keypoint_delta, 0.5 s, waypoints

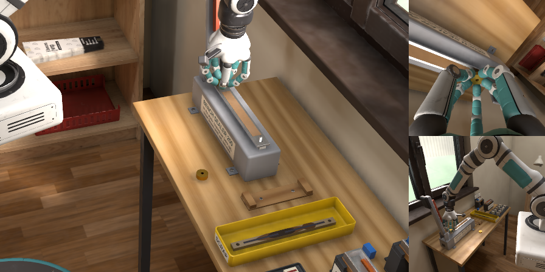R 115 937 1363, -5 99 13, 5 -13 99, 21, tips 0 -18 145, 18 -6 146, 11 15 146, -11 15 146, -17 -5 145. Base. Camera 1051, 5 63 77, 100 -7 0

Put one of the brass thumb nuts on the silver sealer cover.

R500500500482495529515505471t500506497i490505494m493491494r506491494l510501495 B500500500
